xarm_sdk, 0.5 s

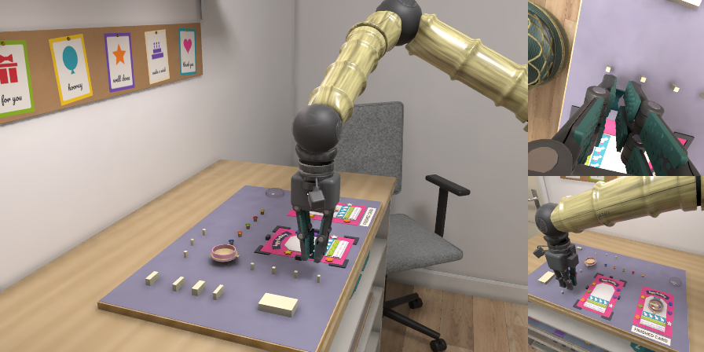R 602 154 74, 0 0 -100, 100 -2 0, 12. Camera 395 978 498, 33 -89 -31, -94 -35 -1
arm.set_servo_cartesian([601.9, 154.5, 73.6, 180.0, -0.2, 88.8])
arm.set_gripper_position(92)

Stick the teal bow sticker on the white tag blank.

arm.set_servo_cartesian([663.2, 68.9, 72.6, 180.0, -0.1, 88.9])
arm.set_gripper_position(75)
